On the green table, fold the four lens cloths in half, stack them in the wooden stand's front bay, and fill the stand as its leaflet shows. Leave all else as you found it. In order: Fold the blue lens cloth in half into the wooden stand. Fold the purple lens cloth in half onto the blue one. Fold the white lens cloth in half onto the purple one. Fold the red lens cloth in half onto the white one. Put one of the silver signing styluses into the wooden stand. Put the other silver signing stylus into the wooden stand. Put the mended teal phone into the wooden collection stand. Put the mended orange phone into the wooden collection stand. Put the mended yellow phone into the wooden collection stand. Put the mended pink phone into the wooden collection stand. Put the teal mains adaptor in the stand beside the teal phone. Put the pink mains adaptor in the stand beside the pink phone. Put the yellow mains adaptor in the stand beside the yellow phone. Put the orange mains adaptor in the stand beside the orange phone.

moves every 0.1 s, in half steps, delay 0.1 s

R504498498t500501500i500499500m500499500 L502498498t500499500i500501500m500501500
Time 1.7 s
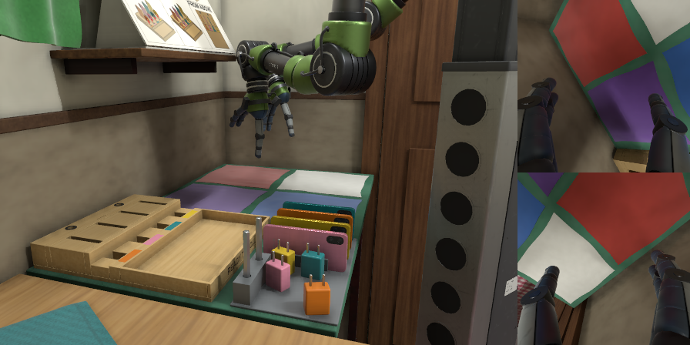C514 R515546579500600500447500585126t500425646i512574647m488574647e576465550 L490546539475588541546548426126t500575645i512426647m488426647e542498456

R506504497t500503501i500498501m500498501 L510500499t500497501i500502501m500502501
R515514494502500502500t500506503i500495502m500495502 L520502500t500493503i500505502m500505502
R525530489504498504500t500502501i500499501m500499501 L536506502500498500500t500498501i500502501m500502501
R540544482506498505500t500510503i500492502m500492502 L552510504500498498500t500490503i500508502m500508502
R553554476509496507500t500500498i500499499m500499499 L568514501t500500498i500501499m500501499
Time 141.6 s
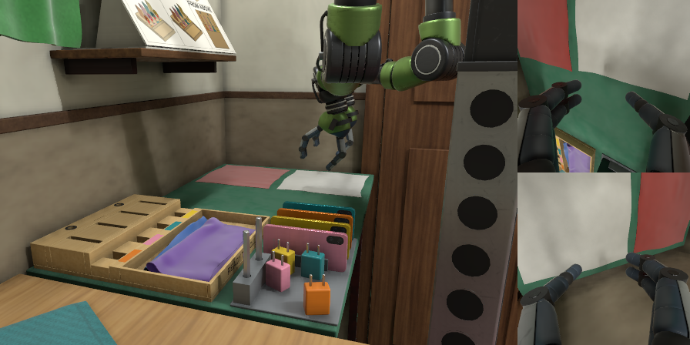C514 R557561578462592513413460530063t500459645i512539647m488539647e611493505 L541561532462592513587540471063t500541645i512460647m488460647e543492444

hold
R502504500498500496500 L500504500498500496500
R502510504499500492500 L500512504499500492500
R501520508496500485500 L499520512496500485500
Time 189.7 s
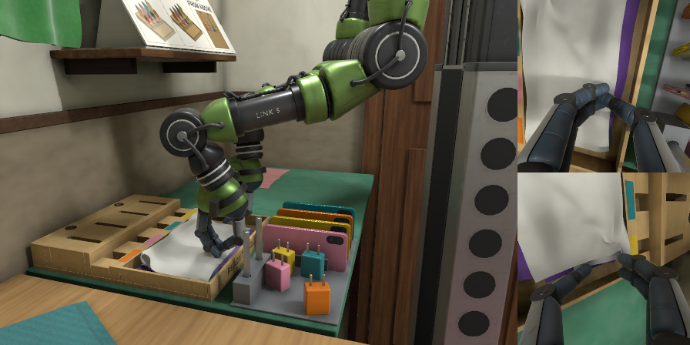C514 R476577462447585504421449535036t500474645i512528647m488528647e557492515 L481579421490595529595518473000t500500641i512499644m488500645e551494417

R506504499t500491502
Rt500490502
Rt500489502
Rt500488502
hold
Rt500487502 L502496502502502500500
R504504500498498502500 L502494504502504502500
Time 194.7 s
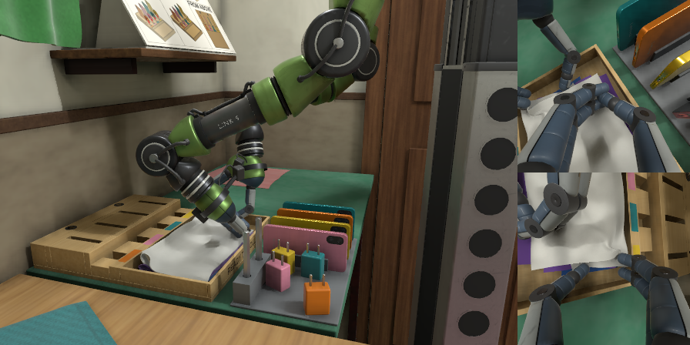C514 R477576462447581475416454528040t500471646i512528647m488528647e562493521 L490578442541571557561525425000t500499641i512499645m488500645e530489419

R504502500t500494501 L504502502
L504502502
L504502502
hold
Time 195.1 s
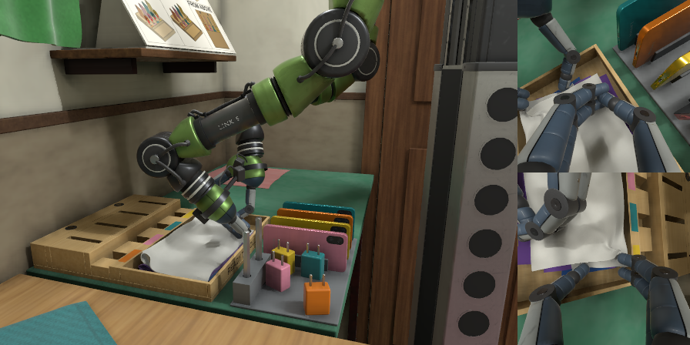C514 R477576462447581475416454528040t500470646i512528647m488528647e562493521 L490578442541571557561525425000t500499641i512499645m488500645e530489419

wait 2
L502500502
L502502502
L504502502
hold
R506504499
R508504499
R510504497t500495501
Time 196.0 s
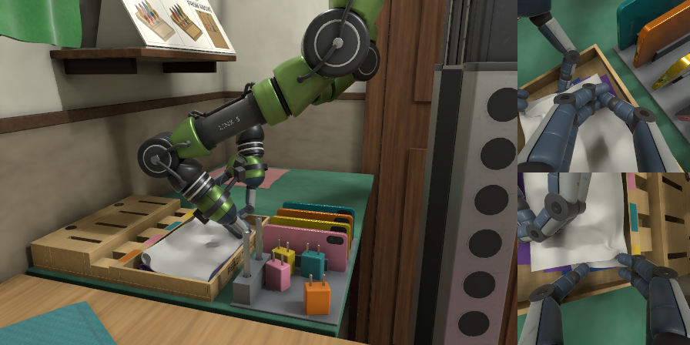C514 R477576462447581475416454528040t500471646i512528647m488528647e562493521 L490579442541571557561525425000t500499641i512499645m488500645e530489419

R512504497
R513504495
R512506497
R512506497
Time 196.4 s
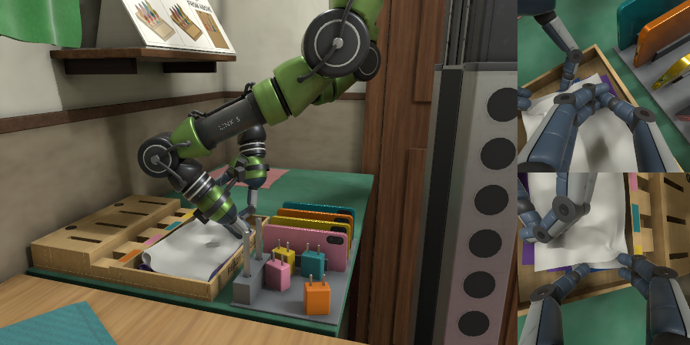C514 R478577461447581475416454528039t500471646i512528647m488528647e563493521 L490579442541571557561526425000t500499641i512499645m488500645e530489419

R512506497
R513506495t500493501
R513506495
R515506496t500492501
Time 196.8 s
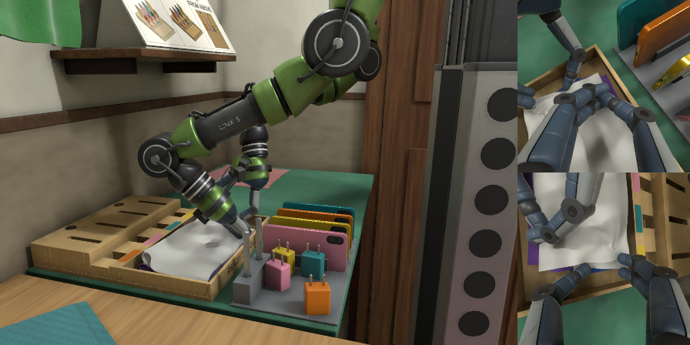C514 R479577460447581475416454528038t500473645i512528647m488528647e564493521 L490579442541571557561525425000t500499641i512499645m488500645e530489419

Rt500491501
R510506497
R508504499t500490501
hold
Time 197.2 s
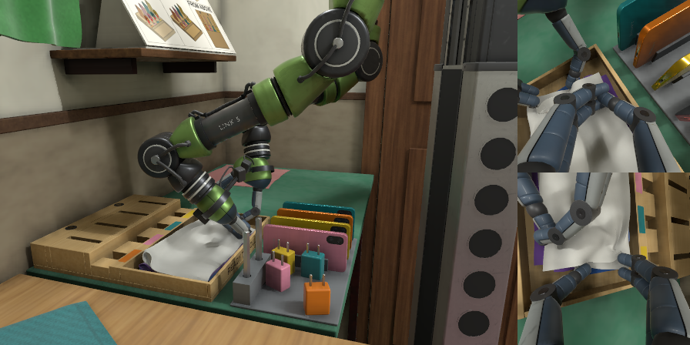C514 R481577460447581475416453528037t500473645i512528647m488528647e564494522 L490579442541571557561526425000t500499641i512499645m488500645e530489419

Rt500489502
hold
Rt500489502
hold
L502500500
Rt500489502 L502496500
L502492498
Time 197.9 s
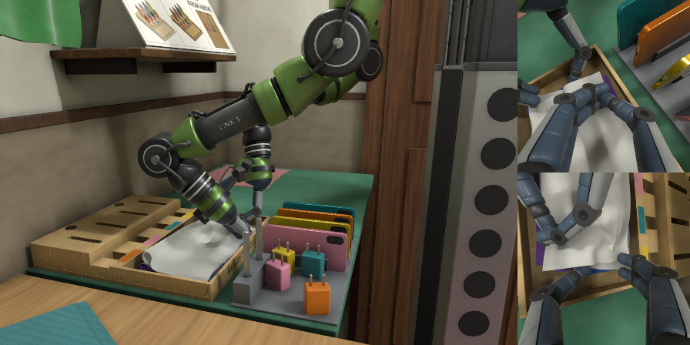C514 R481577460447581475416454528039t500472645i512528647m488528647e564494522 L490578442541571557561525425000t500499641i512499645m488500645e530489419

L500486496
Rt500488502 L498480496
L498478496
L494476497502496502500
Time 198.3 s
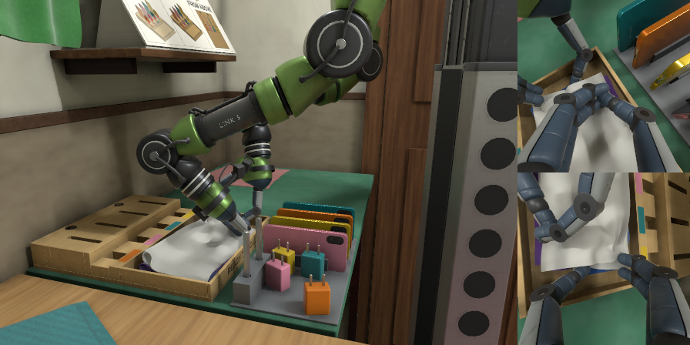C514 R481577460447581474416454528039t500471645i512528647m488528647e564494522 L490576442541571557561525425000t500499641i512499645m488500645e532489419

L486478500503488506500
L475478505505482511500t500484490m500516491
L467482508505478513500t500490494i500510495m500510494
L462488512503480510500t500496497i500505497m500505497
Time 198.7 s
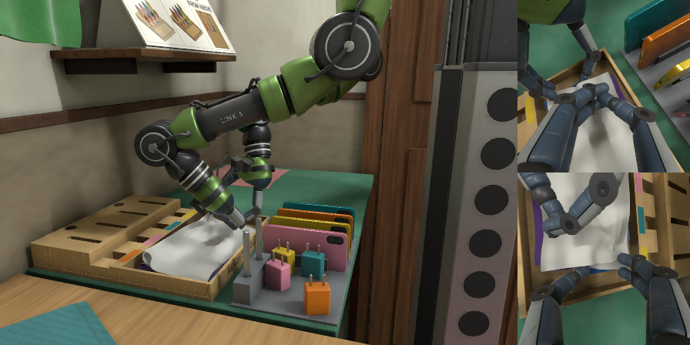C514 R481577460447581474416454528039t500471646i512528647m488528647e564494522 L486573442533572562566530431000t500500641i512499645m488500645e535490418

L458496514t500502501i500500499m500501500
L460504516t500505502i500497501m500498501
Rt500488501 L466510514m500498501
L477514512
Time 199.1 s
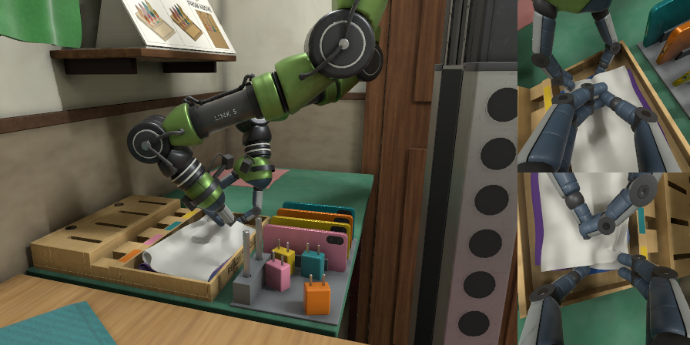C514 R481577460447581474416454528039t500471646i512528647m488528647e564494522 L480573445527572564569532435000t500503642i512496646m488497646e530489418

L487516509t500503501
L495518506t500496498i500505498m500505497
L498516502t500487493i500512494m500512493
L500514502t500481488i500518490m500518490
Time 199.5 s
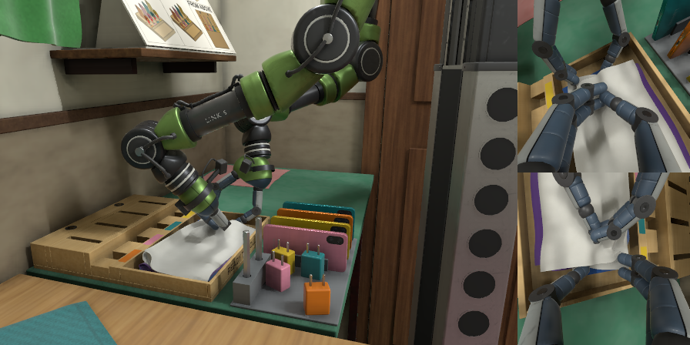C514 R481577460447581474416454528040t500471645i512528647m488528647e564494522 L478576446527572564569532435000t500501641i512497645m488498645e525487419

L502512500t500482489
hold
L502504500
Lt500483490m500516491
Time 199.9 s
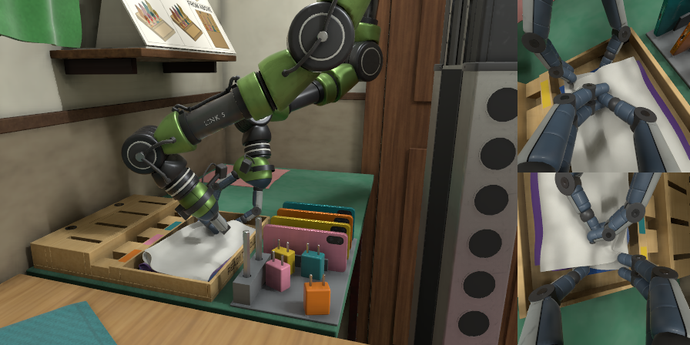C514 R481577460447581474416454528040t500471645i512528647m488528647e564494522 L478577446527572564569532435000t500499640i512499644m488500644e524486419

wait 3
Rt500489502
L502500502
hold
L504502502
L504502502
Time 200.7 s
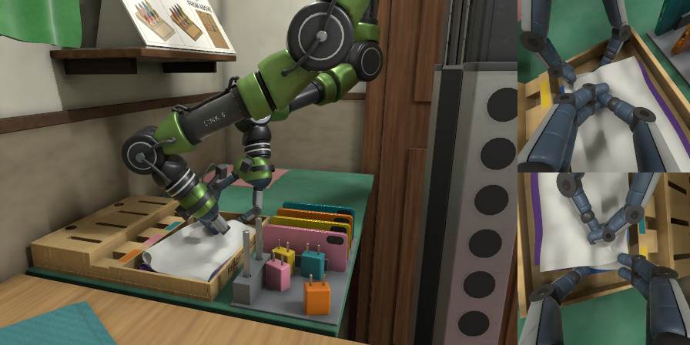C514 R481577460447581474416454528040t500471646i512528647m488528647e564494522 L478578446527572564569532435000t500499641i512499644m488500645e524486419

L504502502
L504502502
hold
L502502502
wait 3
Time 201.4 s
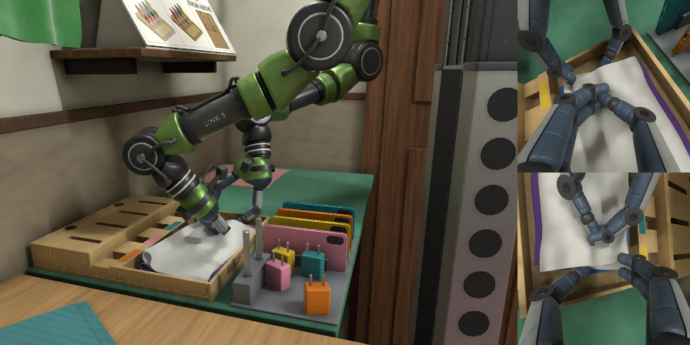C514 R481577460447581474416454528040t500471646i512528647m488528647e564494522 L478578446527572564569532435000t500499641i512499644m488500644e524486419

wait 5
L498500502
L496502504
L491502505
L489502505
L487502505
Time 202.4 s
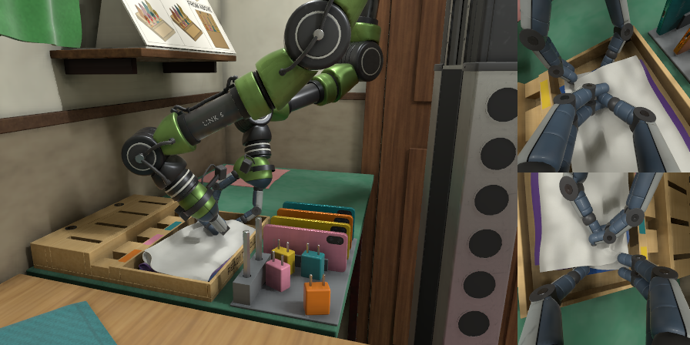C514 R481577460447581474416454528040t500471646i512528647m488528647e564494522 L477578447527572564569532435000t500499641i512499644m488501644e522485419

L487502505
L487502505
L489502505
L487502505
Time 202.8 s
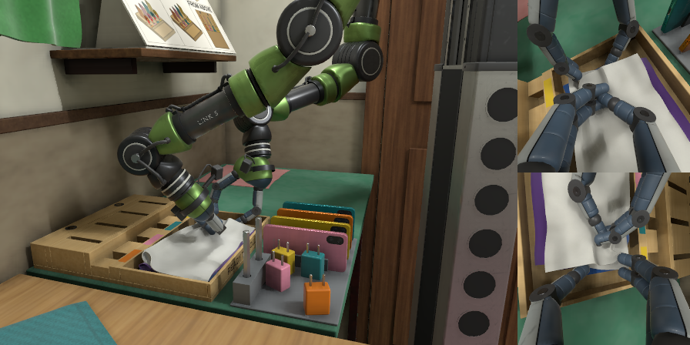C514 R481577460447581474416454528040t500471646i512528647m488528647e564494522 L475578447528572564569532435000t500499641i512499644m488501644e519484420

L488502503
Rt500489501 L488502503
L487502505
L485502504
